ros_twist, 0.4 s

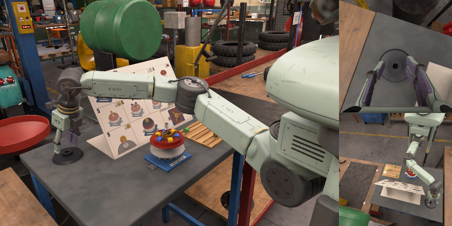R 849 337 50, 30 16 -94, 48 -88 0, 54. Camera 11 487 500, 74 -53 -41, -59 -81 -3

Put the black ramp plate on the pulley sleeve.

twist: {linear: {x: 0.000, y: -0.001, z: -0.033}, angular: {x: 0.00, y: 0.00, z: 0.00}}
gripper: {position: 0.054}
